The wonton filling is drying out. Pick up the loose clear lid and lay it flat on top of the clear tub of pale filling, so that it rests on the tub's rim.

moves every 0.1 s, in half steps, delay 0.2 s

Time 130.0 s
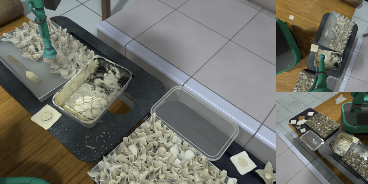C552 R451625373494599509521492597040e431483300

hold
R511502498503500497500
R527506495508500495500
R543508495514498490500
R553510494516498485500
R558510494518498481500
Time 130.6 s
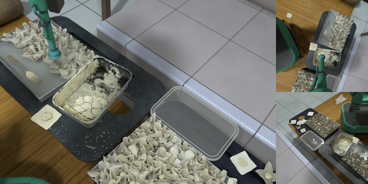C552 R455625372496599514520487597040e432483299

R559512492517500478500
R559512492517500478500
R560512493518498479500
R563512492520498480500
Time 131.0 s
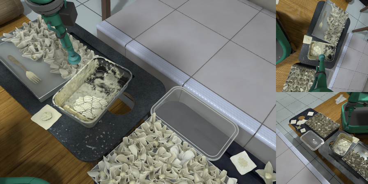C552 R468627371510596526517473595040e433483294

R565514492520500482500
R567514493518500481500
R569516492517498478500
R573516489517498477500
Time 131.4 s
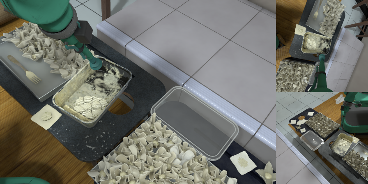C552 R482630370522589539511458590040e436484291

R577518488517500478500
R583522488510500480500
R592528488500500483500
R594528488491500490500
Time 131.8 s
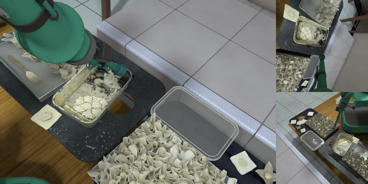C552 R498634368535580549502447585040e441489292

R585526489483500500500
R571522492478500507500
R560522493479500509500
R557522491481500510500
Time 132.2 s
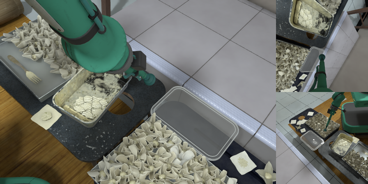C552 R518640366537584540500457590040e454497296

R560524488481498512500
R564528490480498514500
R561532491480498514500
R559532490480498514500
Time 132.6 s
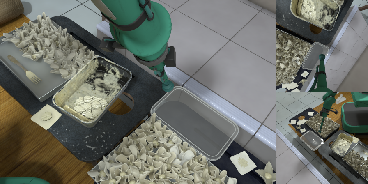C552 R530644365530591529502469595040e461501299

R556534493482496515500
R553538494484496513500
R547540494484498513500
R543542495486498514500
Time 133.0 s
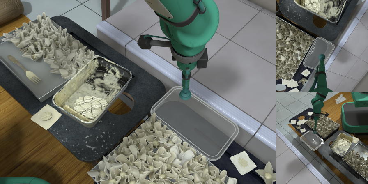C552 R544653364517597515503484599040e476516305

R536546494486498514500
R529548496488498515500
R522544500489498511500
R513536499492498510500
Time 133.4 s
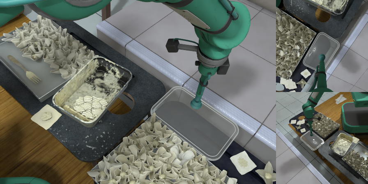C552 R551661363506600505502495600040e484529309

R505524498496498505500
Re498522499
R500500500500500500500
hold
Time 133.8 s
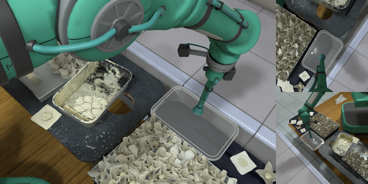C552 R554668362500600500501500600040e489543311

Re493504497
hold
hold
R500504500
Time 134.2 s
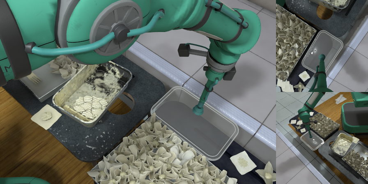C552 R554668362499600500501500600040e488544311

R500522500
R498542499500500500460
R498552499
R500546500
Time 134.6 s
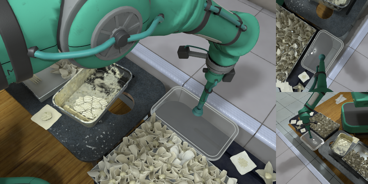C552 R554671363499600500501500600040e489546311

R500534500
R500520500
R500508500
hold
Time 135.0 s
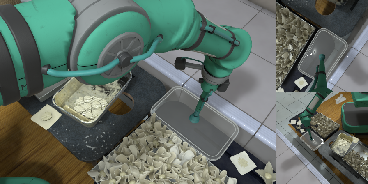C552 R554680363499600500501500600000e490554312

hold
R500482500
R498454499
R490422503500504500500
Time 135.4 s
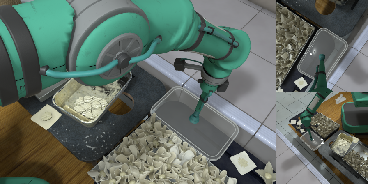C552 R554680362500600500501500600000e490554312

R473412505500510500500
R453420512499522502500
R434442516499532504500
R427462519497536501500
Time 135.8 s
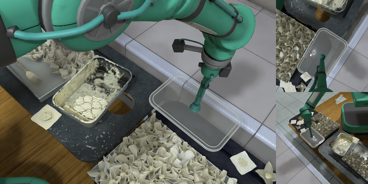C552 R550663363501600501507499600000e486540311

R427474519499538502500
R425486517499538502500
R429492518499538502500
R432494517499538502500
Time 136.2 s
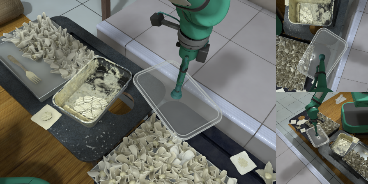C552 R534655367501600500534499594000e477526312

R432496517499538502500
R432498517502538501500
R432500517502536501500
R432502517499536502500
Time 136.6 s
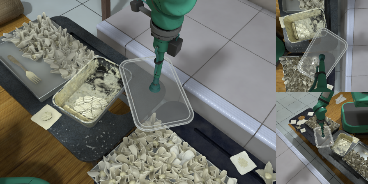C552 R518653371500600500560500580000e469519314

R432502517499538502500
R432504517499538502500
R432504517501538503500
R427508518499538502500
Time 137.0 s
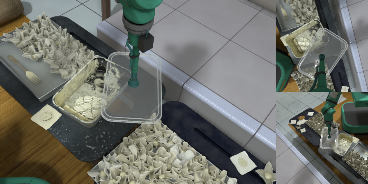C552 R501653376500600500582500557000e459514317

R424508521500536500500
R419514521500536500500
R420518519502536501500
R439530514501528503500
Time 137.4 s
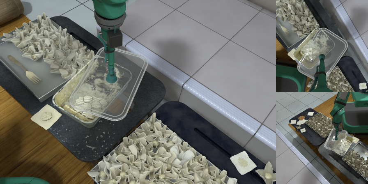C552 R487654379500600500594500535000e453513319

R462536509501520503500
R483524504
hold
R500502500501500498500
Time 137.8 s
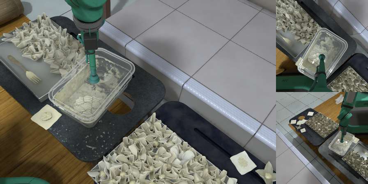C552 R475660382499600500599501517000e447515322

hold
hold
Re498506495
hold
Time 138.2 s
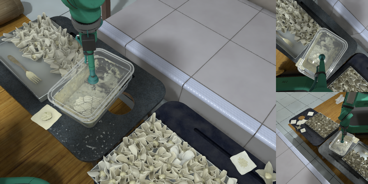C552 R475660382500600500599500517000e446515322

R502510501
R502524501
R503534499500502500500
R503532499
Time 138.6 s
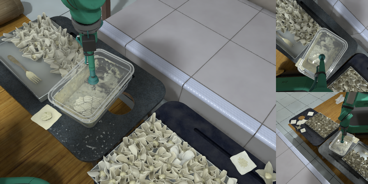C552 R475662382500600500599500517000e446516322

R500522500
R500516500
R500510500
hold
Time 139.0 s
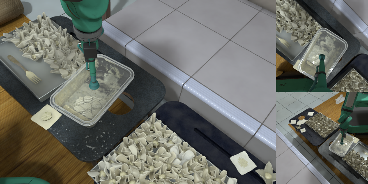C552 R475667382500600500599500516000e447520324

R500506500
hold
hold
R500506500500500500530
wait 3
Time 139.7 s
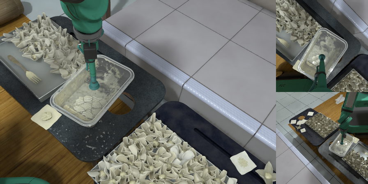C552 R475668382500600500599500516000e447521324

hold
hold
R500490500
R501472498503500499500
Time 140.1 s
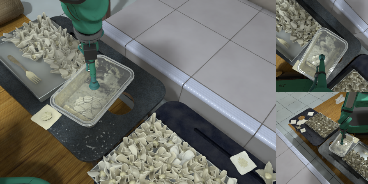C552 R475669382500600500599500516040e447521324

R500460500508500496500
R501458498515500493500
R500458500521500491500
R500460500523500489500
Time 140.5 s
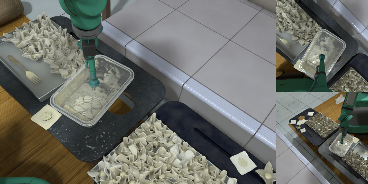C552 R475663382501600503599498516040e446516322

R499464497523500489500
R499466497521500489500
R500468500521500489500
R500468500523500489500
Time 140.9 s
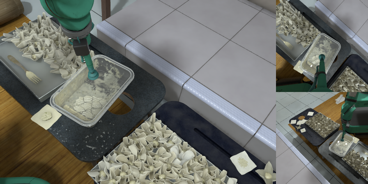C552 R475654382509598520598488515040e442506312

R501468498523500489500
R500468500521500489500
R500470500521500489500
R501470498521500489500
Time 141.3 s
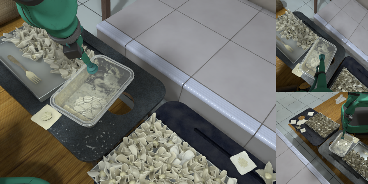C552 R475647382517592536597478512040e438500303

R501468498521500491500
R500466500521500491500
R500468500518500492500
R500474500514500492500
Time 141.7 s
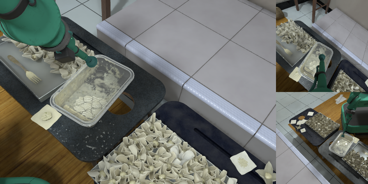C552 R475639382524583550595469507040e434496296

R500484500510500495500
R501494498
hold
hold
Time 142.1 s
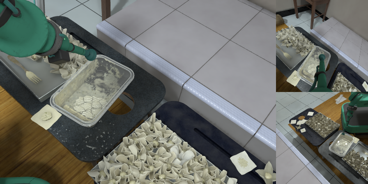C552 R475633382528576559593463504040e432495291

hold
hold
hold
hold
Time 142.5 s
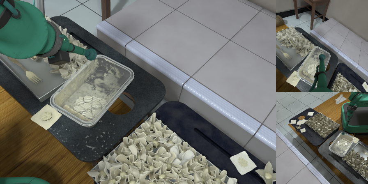C552 R475633382528576559593463504040e432495291

hold
hold
hold
hold
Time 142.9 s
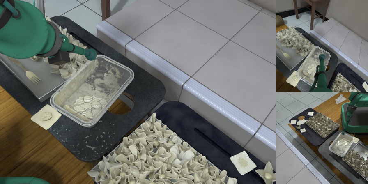C552 R475633382528576559593463504040e432495291

done
